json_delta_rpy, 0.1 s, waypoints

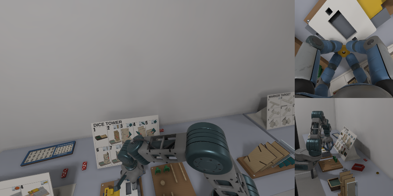R 227 326 84, 0 0 -100, 86 50 0, 19, tips 0 -19 156, 19 0 157, 0 19 157, -19 0 157. Base. Camera 24 188 778, 78 23 -58, 29 -96 0

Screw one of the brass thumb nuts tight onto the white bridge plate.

{"arm": {"position": {"x": 0.9, "y": -0.3, "z": 1.2}, "rotation": {"roll": 0.0, "pitch": 0.4, "yaw": -29.0}, "grip": 0.03, "thumb": {"thumb_x": 0.0, "thumb_y": 13.0, "thumb_z": -6.3}, "index": {"index_x": -20.3, "index_y": 0.0, "index_z": -11.3}, "middle": {"middle_x": 0.0, "middle_y": -20.1, "middle_z": -10.4}, "ring": {"ring_x": 21.2, "ring_y": 0.0, "ring_z": -11.4}}, "base": {"forward": 0.0, "left": 0.0, "turn_left": 0.1}}
